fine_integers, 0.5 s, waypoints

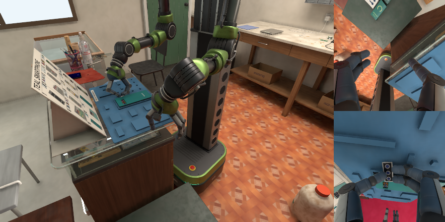R 489 -96 15, 15 35 -93, -99 8 -12, 10, tips 0 -14 129, 12 13 131, -12 12 130. L 534 286 57, 0 0 -100, 41 -91 0, 85, tips 0 52 145, 12 -50 146, -12 -50 146. Base. Camera 862 657 501, -54 -60 -59, -73 69 -3
48852,-9551,1518,-19064,20216,2224,963,0,-1409,12937,1152,1290,13056,-1151,1239,13044,53414,28631,5671,30694,6576,-46,8466,0,5166,14543,1151,-5008,14645,-1152,-5012,14647,0,0,0

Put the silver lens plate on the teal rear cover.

49776,-6720,3312,-19266,22578,64,0,0,-1173,12833,1152,1024,12958,-1151,1041,12945,53412,28628,5686,30693,6575,-48,8481,0,5172,14538,1151,-5043,14643,-1151,-5048,14645,19,-10,-1
